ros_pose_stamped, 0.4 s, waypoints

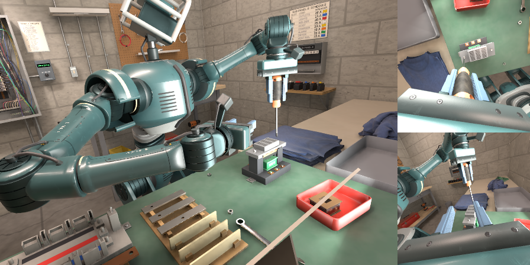R 398 -74 220, -4 100 -5, 100 4 0, 44. L 419 140 246, 0 0 -100, -73 -68 0, 33. Base. Camera 643 -582 401, -58 75 -33, 81 58 -10
right_pose: {position: {x: 0.3981, y: -0.0738, z: 0.2202}, orientation: {x: -0.504, y: -0.522, z: -0.477, w: 0.496}}
right_gripper: {position: 0.0443}
left_pose: {position: {x: 0.4188, y: 0.1397, z: 0.2460}, orientation: {x: 0.916, y: -0.400, z: 0.001, w: 0.002}}
left_gripper: {position: 0.0327}
base: {forward: 0.0000, left: 0.0000, turn_left: 0.000}

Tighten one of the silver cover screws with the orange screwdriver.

right_pose: {position: {x: 0.3980, y: -0.0738, z: 0.2202}, orientation: {x: -0.504, y: -0.522, z: -0.477, w: 0.496}}
left_pose: {position: {x: 0.4178, y: 0.1348, z: 0.2480}, orientation: {x: 0.999, y: 0.054, z: 0.000, w: -0.001}}
left_gripper: {position: 0.0000}
base: {forward: -0.0001, left: -0.0001, turn_left: 0.000}
